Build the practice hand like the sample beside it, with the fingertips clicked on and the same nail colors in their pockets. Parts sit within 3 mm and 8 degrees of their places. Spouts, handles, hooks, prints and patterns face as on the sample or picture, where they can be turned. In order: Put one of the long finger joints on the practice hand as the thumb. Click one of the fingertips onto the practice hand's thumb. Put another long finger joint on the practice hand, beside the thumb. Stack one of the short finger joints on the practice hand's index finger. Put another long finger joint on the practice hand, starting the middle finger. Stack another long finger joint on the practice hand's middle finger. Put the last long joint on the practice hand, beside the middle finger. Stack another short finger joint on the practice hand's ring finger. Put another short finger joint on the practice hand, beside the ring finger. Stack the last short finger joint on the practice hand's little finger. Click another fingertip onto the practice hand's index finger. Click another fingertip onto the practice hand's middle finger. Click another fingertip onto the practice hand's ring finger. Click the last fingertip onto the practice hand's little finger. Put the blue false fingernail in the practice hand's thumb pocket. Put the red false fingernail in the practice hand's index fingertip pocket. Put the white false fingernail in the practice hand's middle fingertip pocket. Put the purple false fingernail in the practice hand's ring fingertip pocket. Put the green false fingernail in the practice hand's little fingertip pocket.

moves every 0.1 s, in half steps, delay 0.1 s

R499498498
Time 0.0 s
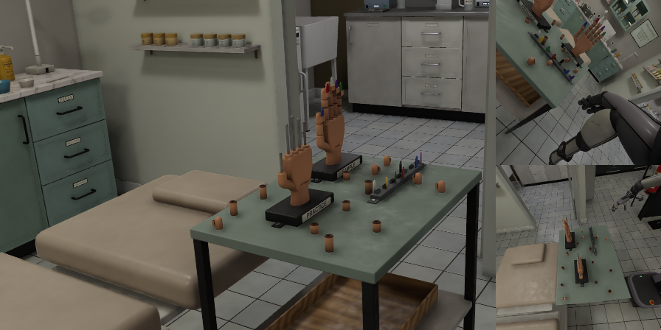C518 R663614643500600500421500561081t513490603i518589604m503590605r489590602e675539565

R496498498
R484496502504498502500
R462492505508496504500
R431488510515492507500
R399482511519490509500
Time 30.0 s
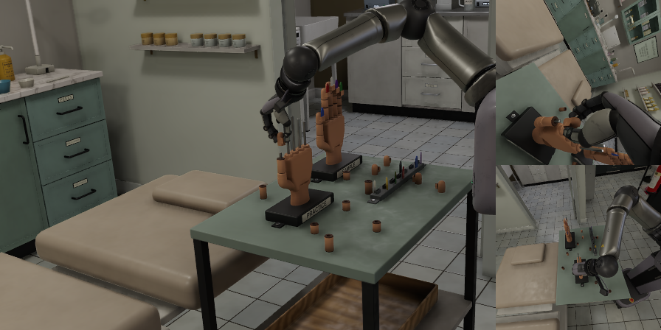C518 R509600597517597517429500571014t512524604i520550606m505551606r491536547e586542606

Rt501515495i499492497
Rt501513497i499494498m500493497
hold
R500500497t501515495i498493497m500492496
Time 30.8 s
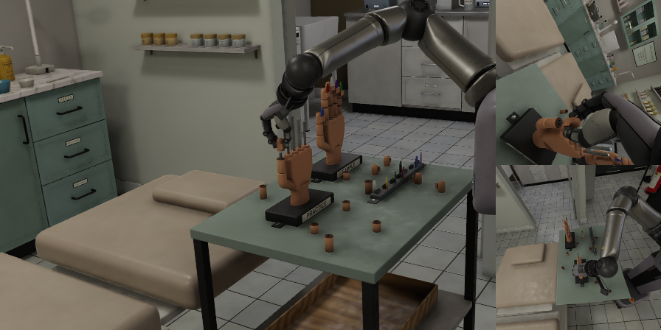C518 R509603597515597520426497568014t513524604i520550605m505551606r491536547e586542607

R500518497
R500520497
R502530499t502521493i498490497m500489496
R503540500t502524491i498489496m500489495
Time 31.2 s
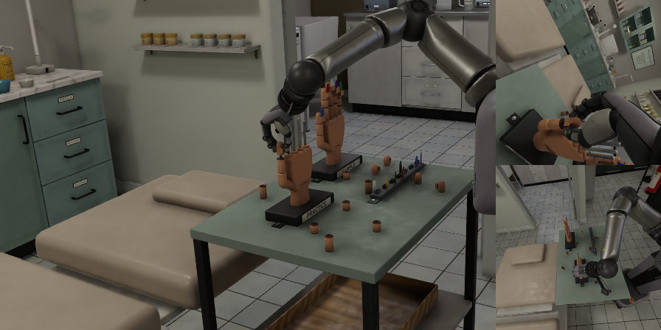C518 R509605597513597521425496566014t513524604i520549605m505551605r491536547e585543607

R502546503t502526490i498488496m499488495
R505548504t504527489i498487495m499487494e491520509
R504548505
hold
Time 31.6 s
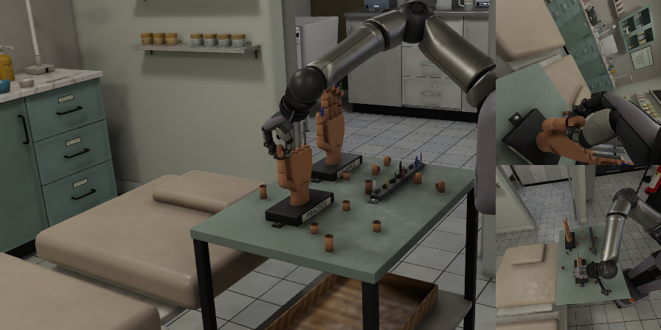C518 R509610597513597522425495566007t511529603i521548605m504550605r491536547e584544607

R503512500t504520492
R502500499
R502488499
R500480497
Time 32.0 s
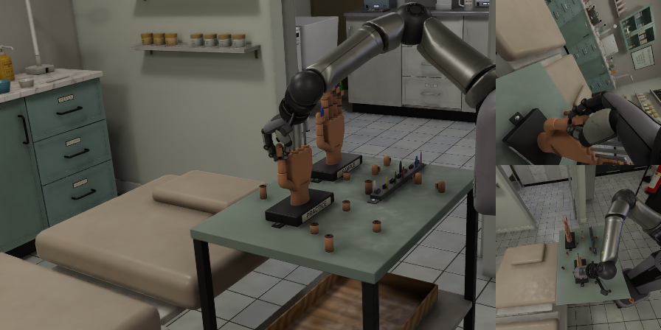C518 R509610597513597522425495566006t511530603i521547604m505550605r491536547e584545607

R500478497
R499480496t502517493i497491496m500490495
Rt502515493i498494497m500495497
hold
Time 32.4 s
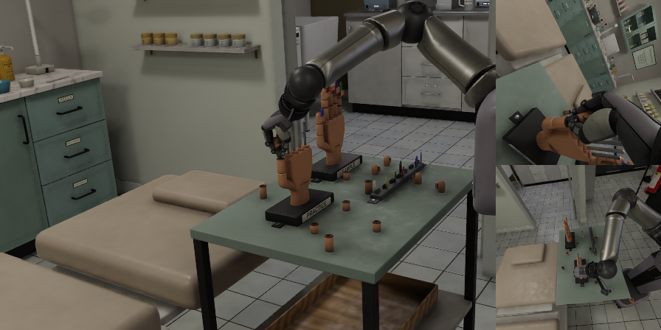C518 R509607597514597521425496566000t514537601i519541602m505540600r491536547e585544607

Rt501509496i499495498m500497500
Rt501501500i499497500m500500502
Rt501504499i499496499
Rt501509496i498493497m500498499
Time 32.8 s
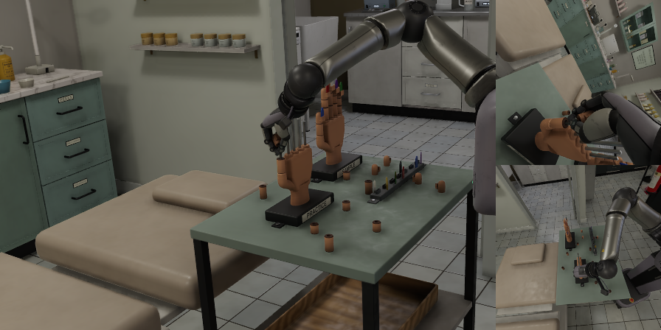C518 R509606597514597521425496566000t514539600i520544604m505540601r491536546e585543607

R502502499t502512494i498491496m500495497
R502506499t502514492i497490495m499494496
R501518502t502514493m499495497
R502530503t502515492i497488495m499494497
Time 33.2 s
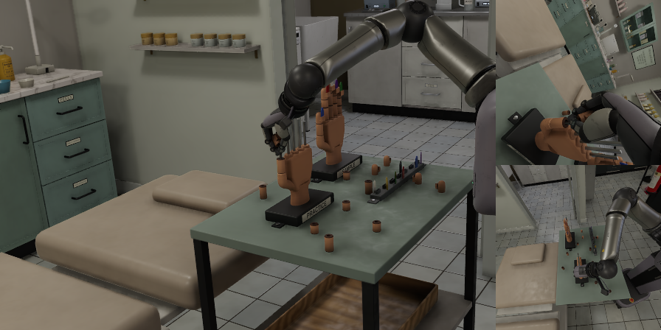C518 R509607597514597521425496566000t513540600i519543604m504539601r491536546e585543607

R503542508t503514493m501495498
R503548508e490520510
R503550510
R503540510i499487494m501502503
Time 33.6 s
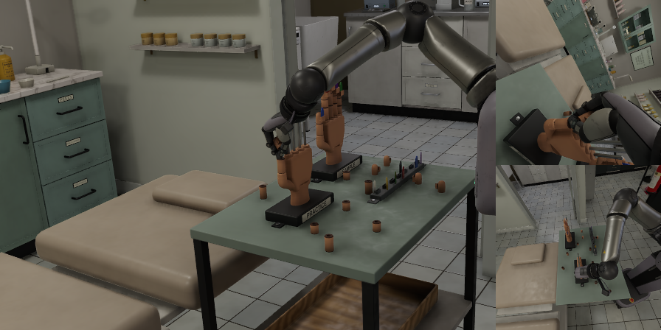C518 R509609596512597522425494566000t513540600i517543604m504532596r491536546e584544607

R503528510t503516493
R501514509
R500502507
R499492506t502516492m501501504
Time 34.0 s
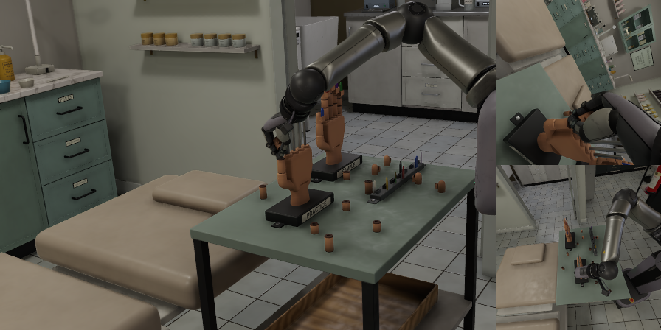C518 R509608596513597522425495566000t514540600i518543605m504533596r491536546e584544607

R499488506i498487494m500500503
R499488506i498486494m500499501
Rt502517492m500497499
Ri499485493m500497498
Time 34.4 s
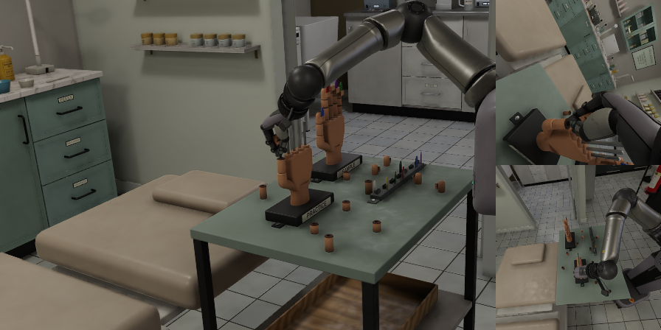C518 R509607597514597521425496566000t513540601i517544605m504533599r491536546e585543607

Rt503517491
Ri499484493
hold
R500498503i496487494
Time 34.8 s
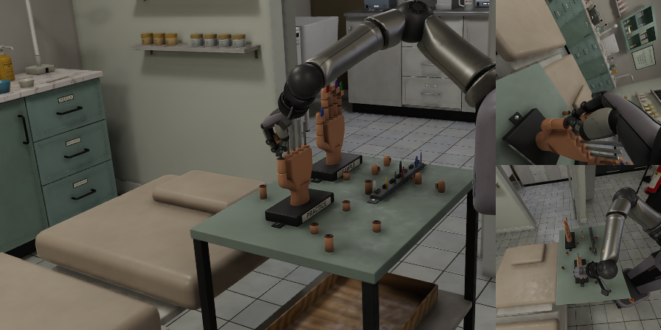C518 R509607597514597521425496566000t513540601i520542605m504533599r491536546e585543607

R501492502
R500484500m500497498
R500474500t503516492m500496498
R500466497t502508497i496494497m500498500
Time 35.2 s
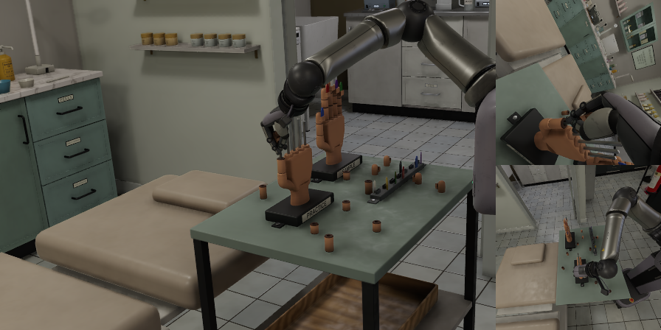C518 R509605597514597521425496566000t513542600i521539604m504533599r491536546e585543607

R502450496500504500500t502506498i496495498m500499500e509490496
R506436495498510501500t502507497m500498499e511486495
R520426490497520502500i497493497
R538426488495528504500i498491496
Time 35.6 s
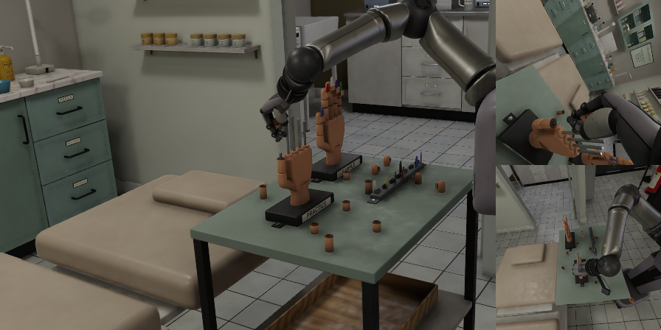C518 R509598597514597520427496568000t513541601i519541605m504533599r491536546e587541606

R559460480495536506500i498491496
R577504477493542507500
R584552476493550510500m500497499e521500512
R581582479493556510500t503510495i496492496m500496498e505510514
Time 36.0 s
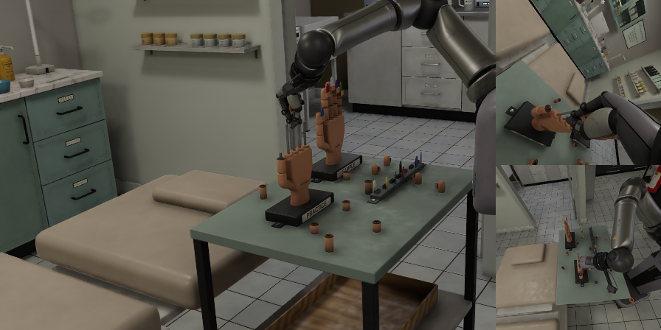C518 R520592594514598513444497583000t513541601i520540605m504533599r491536546e592536605

R569604480494562512500t504513494i496490495m499495497e487518509
R559614482494564512500t504515492i496488494m499494496e472522505
R550620484495562514500t505509496i499491496m500497499e462528502
R543622488495560514500t504507497i498493497e454536501
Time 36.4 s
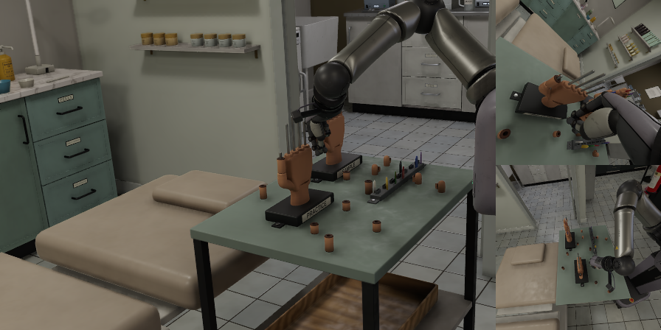C518 R531609591510599504477498597000t513541601i520538604m504533598r491536546e591539607

R535626490498556514500e447544499
R526626491498552514500m500496498e442550495
R518618494500542510500t503508497e444554494
R511604495500532507500e448552493
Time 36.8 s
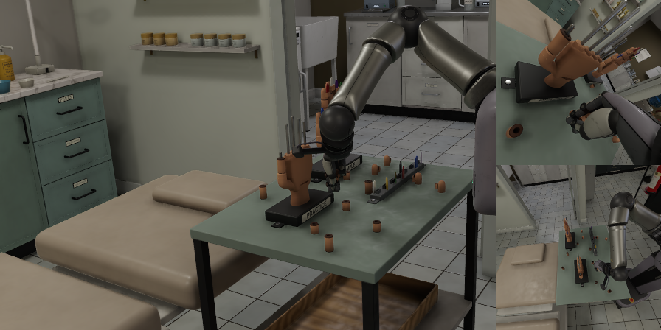C518 R537631589502600500510499599000t513541601i521539604m504533599r491536546e582546607

R505584496501518504500m499495497e459546495
R503562498i496493497
R500536497
Rt503509496i497492496
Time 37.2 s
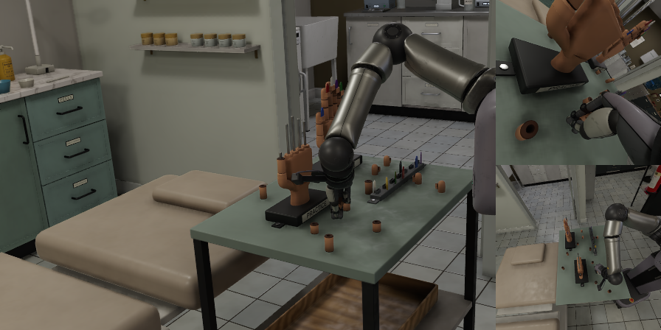C518 R538646589500600500521500598000t513541602i519540605m504533599r491536546e574554605

Ri498490495
R502500499t505510496
Rt504510496i496493497m499495497
Rt503507497i497495498m499496498
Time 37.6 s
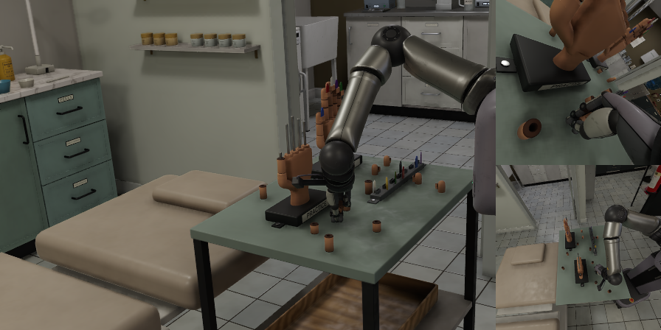C518 R538647589500600500521500598000t513541602i521538604m504532599r491536546e573555605

Rt501502499i499498499m500499499
Rt501499500i501499499m500501500
Rt501498500i501502500m500503500
Rt500497500i501505501m501504501
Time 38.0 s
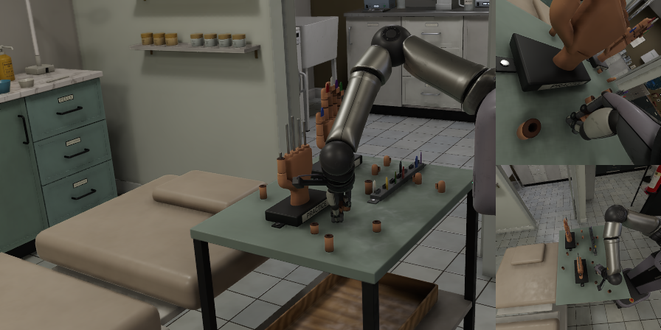C518 R538647589500600500521500598000t513540602i521538604m504532598r491536546e574555605

Rt500495501i501504500m501506502
Rt500481503i501517500m501517505r500498503
Rt500466502i502523500m503535506r500498506
Rt499463503i499521500m502537507
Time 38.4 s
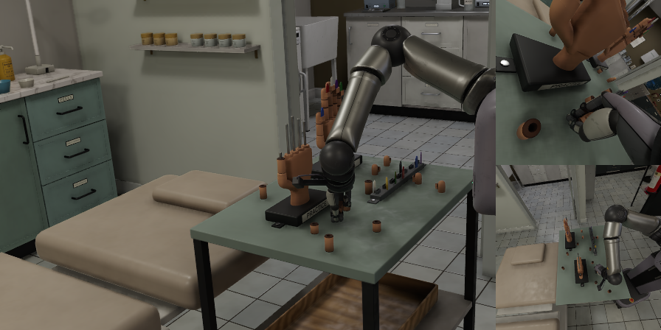C518 R538647589500600500521500598000t514534602i522547606m505540600r491535548e574555605

Rt499483501i499514500m500520503r500499505
Rt499499500i498506500m499505501r500500504
Rm499498501
Rt500505500
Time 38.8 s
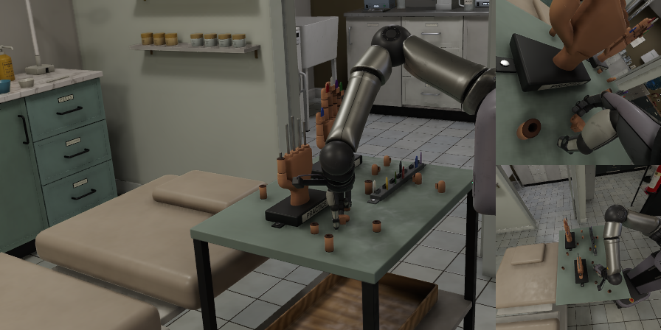C518 R538647589500600500521500598044t513510604i521565606m506567605r492534554e574555605

Ri499501500
R500494497
R500476497
R500454497
R500436497
